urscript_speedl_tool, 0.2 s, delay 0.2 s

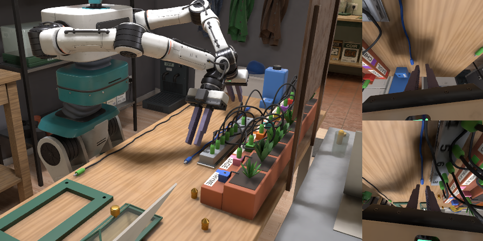R 50 491 1019, -29 78 -55, 80 -11 -58, 20. L 246 497 1456, 30 78 55, -92 10 37, 20. Base. Camera 1412, 1 38 92, 100 -2 0

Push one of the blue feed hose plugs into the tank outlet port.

speedl(in_tool([0.016, -0.002, 0.022, 0.00, -0.15, -0.21]), a=5) # right
rq_move(215) # right
speedl(in_tool([0.019, -0.059, 0.012, -0.02, -0.14, 0.24]), a=5) # left
rq_move(214) # left
set_base([0.000, 0.000, 0.00])
